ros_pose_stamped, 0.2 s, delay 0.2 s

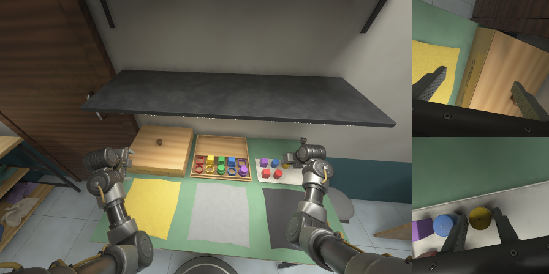R 608 -438 827, 41 -3 -91, -8 -100 0, 43. L 540 355 902, 48 0 -88, 88 0 48, 110. Base. Head 0 46. Camera 131 0 1515, 70 0 -72, 0 -100 0
right_pose: {position: {x: 0.6082, y: -0.4376, z: 0.8269}, orientation: {x: 0.977, y: -0.040, z: 0.210, w: 0.008}}
right_gripper: {position: 0.0432}
left_pose: {position: {x: 0.5399, y: 0.3552, z: 0.9021}, orientation: {x: 0.687, y: 0.684, z: 0.174, w: 0.174}}
left_gripper: {position: 0.1100}
base: {forward: 0.0000, left: 0.0000, turn_left: 0.000}
head: {pan: 0.001, tilt: 0.800}

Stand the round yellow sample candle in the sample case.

right_pose: {position: {x: 0.6075, y: -0.4376, z: 0.8262}, orientation: {x: 0.977, y: -0.040, z: 0.210, w: 0.008}}
right_gripper: {position: 0.0303}
left_pose: {position: {x: 0.5400, y: 0.3552, z: 0.9022}, orientation: {x: 0.687, y: 0.684, z: 0.174, w: 0.174}}
base: {forward: 0.0001, left: 0.0000, turn_left: 0.000}
head: {pan: 0.001, tilt: 0.801}
